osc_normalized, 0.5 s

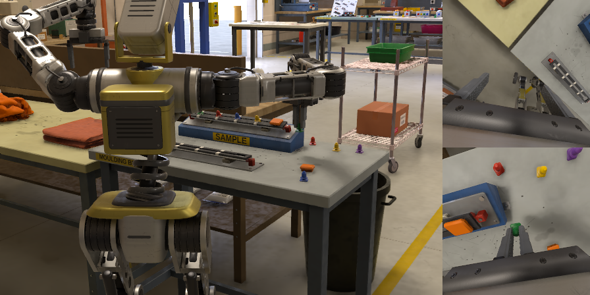R 423 -442 105, 0 0 -100, -51 -86 0, 13. L 449 275 313, 0 0 -100, 0 -100 0, 110. Base. Camera -1485 -315 569, 96 7 -27, 7 -100 -2

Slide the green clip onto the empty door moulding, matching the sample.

[-0.393, 0.599, -0.086, -0.009, -0.008, 0.015, 1.00, 0.000, 0.000, 0.000, 0.000, 0.000, 0.000, -1.00, 0.000, 0.000, 0.000]
